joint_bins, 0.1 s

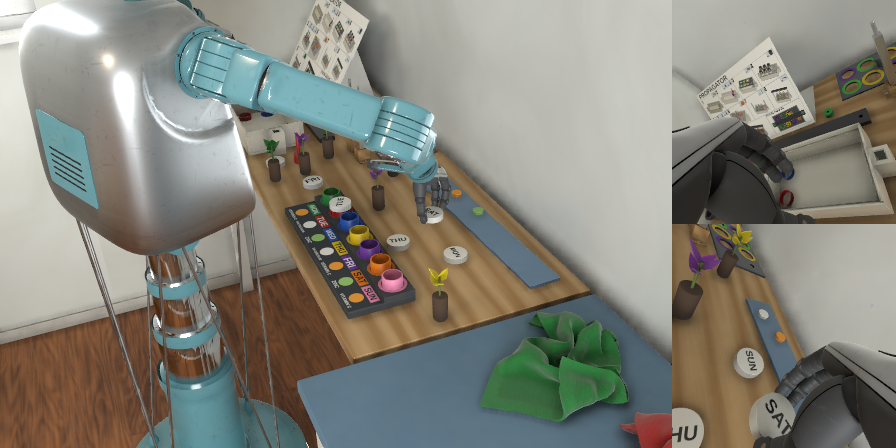R joints 61 64 -96 102 29 -32 59, 455 -314 80, 0 0 -100, 98 22 0, 44, tips 15 17 124, 21 76 125, 4 76 126. L joints 19 57 -8 112 45 -77 28, 472 400 243, 0 0 -100, -100 -8 0, 47, tips 15 -16 125, 21 -78 126, 4 -78 126. Torso joints 414. Base. Camera -688 -1311 983, 56 64 -52, 72 -69 -8

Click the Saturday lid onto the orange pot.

122 139 130 145 117 124 136 76 128 128 128 128 128 128 128 128 128 128 128 128 128 128 128 128 125 128 128 128 128 128 128 128 128 128 128 128 128 128
